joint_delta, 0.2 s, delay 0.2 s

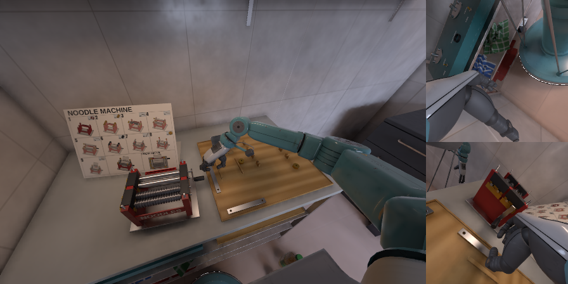R joints 66 40 -69 88 94 -64 -52, 487 -132 863, 0 0 -100, 1 100 0, 14, tips 17 26 107, 17 68 108, 6 44 74. L joints -55 20 0 110 0 -35 1, 25 337 610, -38 27 -89, -88 21 43, 96, tips 15 12 123, 21 -106 124, 4 -106 125. Torso joints 300. Base. Head -17 43. Camera 150 -25 1360, 69 -22 -69, -30 -95 0

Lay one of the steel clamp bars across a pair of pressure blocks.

R494515497527501513508501t500499500i499499500m500500500 Lt500500500 B500500500
